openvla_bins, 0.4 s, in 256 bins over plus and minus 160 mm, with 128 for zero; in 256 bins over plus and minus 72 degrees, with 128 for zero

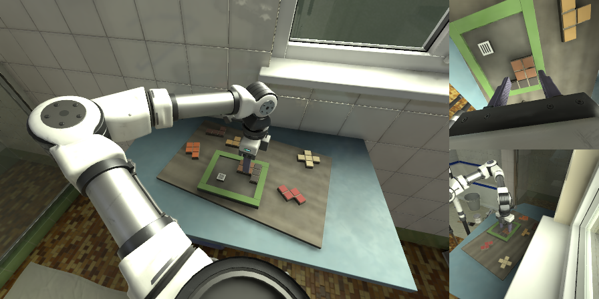R 79 37 626, -1 69 73, 38 -67 64, 57. Base. Camera 555, 0 -68 -73

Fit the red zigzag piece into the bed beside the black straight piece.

183 155 99 128 155 156 147 128 128 128
